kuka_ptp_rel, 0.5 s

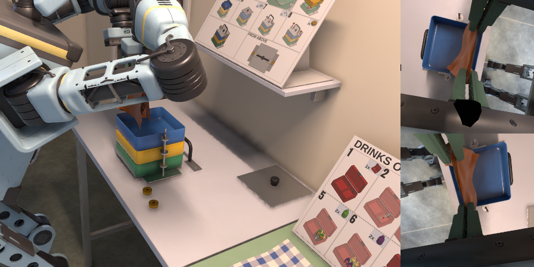R joints 141 45 -85 124 118 -93 -7, 367 -149 299, 0 10 -99, 100 -2 0, 3. L joints 134 17 -79 110 -71 77 6, 367 -62 301, -1 -37 -93, -100 2 0, 7. Torso joints 406. Base. Camera -88 -1098 711, 51 72 -48, 84 -54 9

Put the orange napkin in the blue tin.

R: PTP_REL {A1 -0.31, A2 2.41, A3 0.39, A4 0.77, A5 0.03, A6 -0.84, A7 -1.41}
R: GRIP(5.7)
L: PTP_REL {A1 0.19, A2 -2.29, A3 -0.16, A4 -1.70, A5 -0.39, A6 -0.17, A7 0.56}
L: GRIP(5.5)
